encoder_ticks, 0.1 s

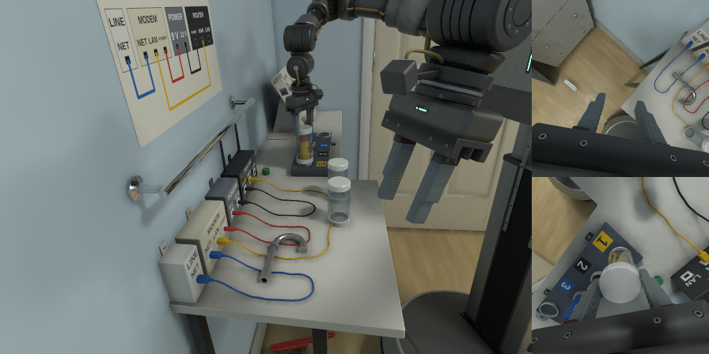R joints 114 58 -130 119 -67 1 -156, 428 -414 161, 1 -1 -100, 85 53 0, 57. L joints 126 43 -118 122 -72 2 -8, 516 301 312, 32 3 -95, 9 -100 0, 46. Torso joints 780. Camera 718 599 528, -13 -88 -45, -98 19 -10
3346,2714,567,3399,1281,2064,273,57,3486,2535,708,3441,1234,2072,1957,46,780

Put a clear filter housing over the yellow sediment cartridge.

3337,2712,566,3394,1287,2057,266,53,3485,2536,708,3441,1234,2072,1956,46,780
